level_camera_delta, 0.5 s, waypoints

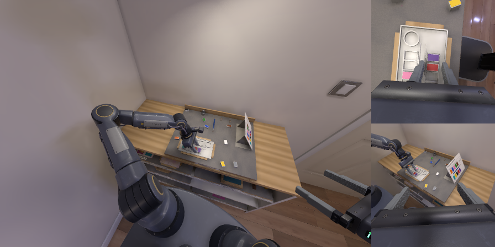R 364 367 102, -32 50 80, 93 0 37, 110. L 62 657 384, 42 90 -13, -29 0 -96, 39. Base. Camera 714, 0 75 66, 100 0 0

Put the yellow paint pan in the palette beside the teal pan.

R500500500 L575473455500479503504 B500500500
